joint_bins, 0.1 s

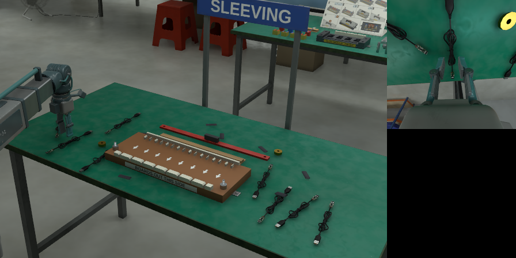R joints -52 93 76 80 0 -93 23, 427 487 58, 0 0 -100, 49 -87 0, 30. Torso joints 546. Base. Camera 186 -1218 903, 37 81 -45, 91 -41 1

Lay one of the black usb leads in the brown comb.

128 128 128 128 128 128 128 80 128 128 128 128
